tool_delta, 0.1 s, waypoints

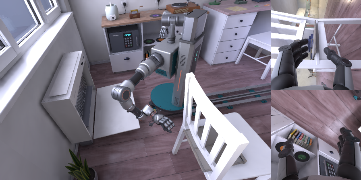R 316 706 1792, 0 100 0, -63 0 -78, 126, tips 0 -75 145, 23 74 147, 0 74 147, -23 74 147. L 183 915 577, 64 4 -77, -1 100 4, 44, tips 0 32 145, 23 -30 147, 0 -30 147, -23 -30 147. Base. Camera 1376, -5 67 74, 100 8 0

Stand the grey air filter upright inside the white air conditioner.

R500500499 L500494518504499498499t500500500i500500500m500500500r500500500 B500500500
